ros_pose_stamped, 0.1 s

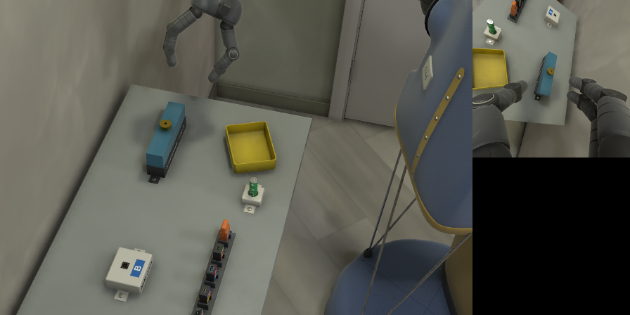R 634 -178 991, 44 48 -76, 89 -17 42, 75, tips 0 -56 177, 15 42 178, -15 42 178. Camera 674 1102 2117, -7 -66 -74, -100 9 2
pose: {position: {x: 0.6338, y: -0.1778, z: 0.9914}, orientation: {x: -0.680, y: -0.645, z: -0.348, w: 0.023}}
gripper: {position: 0.0754}
thumb: {thumb_x: 0.0000, thumb_y: -0.0560, thumb_z: 0.1767}
index: {index_x: 0.0152, index_y: 0.0420, index_z: 0.1781}
middle: {middle_x: -0.0152, middle_y: 0.0420, middle_z: 0.1781}

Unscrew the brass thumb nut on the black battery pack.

pose: {position: {x: 0.6358, y: -0.1756, z: 0.9906}, orientation: {x: -0.675, y: -0.661, z: -0.328, w: 0.009}}
gripper: {position: 0.0549}
thumb: {thumb_x: 0.0000, thumb_y: -0.0450, thumb_z: 0.1767}
index: {index_x: 0.0152, index_y: 0.0300, index_z: 0.1781}
middle: {middle_x: -0.0152, middle_y: 0.0300, middle_z: 0.1781}
